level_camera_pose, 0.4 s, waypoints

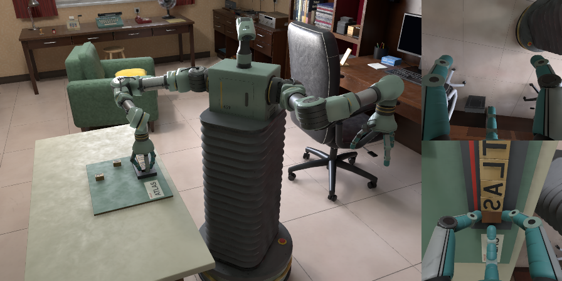R -316 884 1426, 0 100 -1, 99 0 -12, 30, tips 0 -27 146, 23 14 147, -13 7 143. L 579 677 1174, 0 100 0, -88 0 48, 142, tips 0 82 147, 71 -41 147, -71 -41 147. Base. Camera 927, -1 47 88, 100 3 0
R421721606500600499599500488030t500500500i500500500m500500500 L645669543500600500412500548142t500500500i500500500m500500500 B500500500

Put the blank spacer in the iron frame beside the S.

R421721607500600499599500488037t500496500i503502500m496502500
